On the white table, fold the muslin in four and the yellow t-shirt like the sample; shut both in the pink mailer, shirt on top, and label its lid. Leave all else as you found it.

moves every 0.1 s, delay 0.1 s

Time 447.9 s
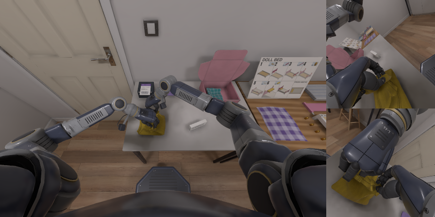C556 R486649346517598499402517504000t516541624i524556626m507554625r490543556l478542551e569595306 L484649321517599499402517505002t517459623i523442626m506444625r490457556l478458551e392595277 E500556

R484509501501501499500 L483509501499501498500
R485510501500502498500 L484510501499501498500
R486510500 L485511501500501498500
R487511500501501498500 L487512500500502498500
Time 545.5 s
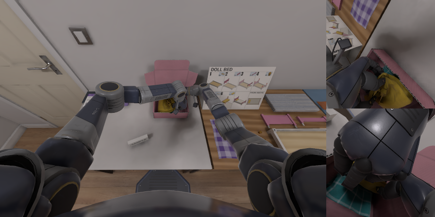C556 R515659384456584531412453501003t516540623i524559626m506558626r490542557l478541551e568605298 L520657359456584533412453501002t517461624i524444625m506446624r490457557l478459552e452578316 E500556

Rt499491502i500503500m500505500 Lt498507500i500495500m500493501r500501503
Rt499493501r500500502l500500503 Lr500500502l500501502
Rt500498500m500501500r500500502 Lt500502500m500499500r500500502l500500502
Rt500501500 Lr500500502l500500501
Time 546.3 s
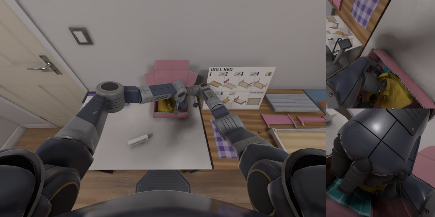C556 R515659384456584531412453501019t515530624i524563626m506564625r490540566l478539559e568605298 L520657359456584533412453501017t515469625i524437625m506437625r490459565l478461560e452578316 E500556

R502498498t500497500i500503500m500503500 L502500499t500503500i500497500m500497500
R503498498 L503499498m500498500
R504498498 L503499499
R504498499 L503499499
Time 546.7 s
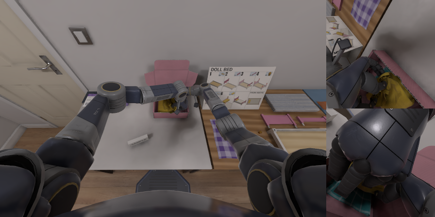C556 R517658383456584531412453501025t515527624i524566626m506567625r490540566l478539559e568605298 L522657359456584533412453501023t515472625i524434625m506434625r490459566l479461560e454578316 E500556

R504497499501500499500t500499500i500501500m500501500e504496503 L504499499t500501500i500499500m500499500
R505496498e506497501 L505498499501500499500
R506495498500500499500t500498500i500502500m500502500e505498501 L506496499501500498500t500502500i500498500m500498500
R506495497500500498500 L507494498
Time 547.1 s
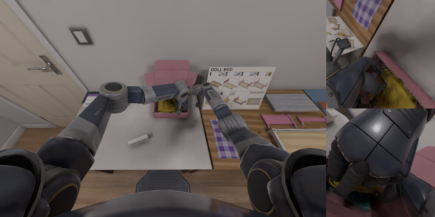C556 R519657384456584531411454501027t514526624i524567626m506568625r490540566l478539559e570605298 L524657359457584533411454500024t514473625i524433625m506433625r490459566l479461560e455578315 E500556

R506494498500500498500t501498500i500503500m500502500 L507494498500500498500t501503500i500498500m500498500e506495501
R507493498 L506493499m500498500e505495501
R507491498500500498500m500501500 L506492500500500498500i500499500
R507490497500500496500t500499500 L506491499500500497500
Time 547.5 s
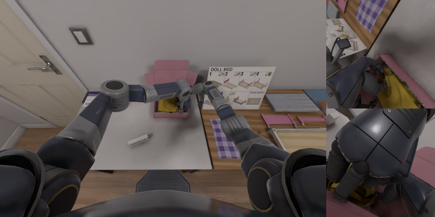C556 R522655383458585531410456501031t515524624i524570626m506570625r490540566l478539559e573605297 L527654359459585533410456500030t515476625i524431625m506431625r490459566l479461560e457576316 E500556

R507489497500500496500 L505489498500500496500
R507487496500500496500 L504487497500500496500
R506484496500500496500 L504486496500500496500
R505483496500500496500 L503484496500500495500
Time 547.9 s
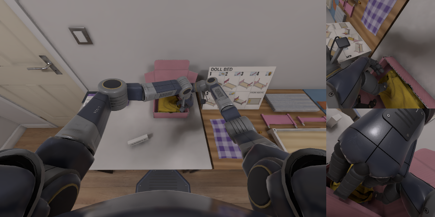C556 R526650382464588531408462501032t515523624i524571626m506570625r490540566l478539559e577605295 L530650359463587533408461500030t515476625i524431625m506430625r490459566l479461560e456575316 E500556

R503482496500500495500 L502483496500500495500
R500481495500500495500 L499483496500500495500
R498480494500500494500 L498482493500500494500e484494502
R498480492500500493500 L496481491500500493500e481493502
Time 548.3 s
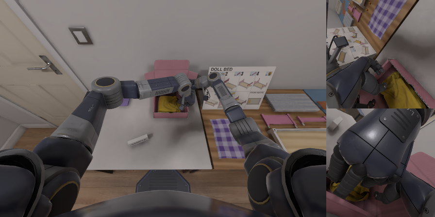C556 R527642381470590531405468501032t515523624i524571626m506570625r490540566l478539559e581605293 L531643357470590533405468501030t515476625i524431625m506430625r490459566l479461560e451574317 E500556

R498478491500500493500 L495480490500500493500
R499478491500500494500 L494480489500500494500
R498479492500500495500e509490503 L495482490500500495500
R498483493500500495500e508490504 L495484491500500495500
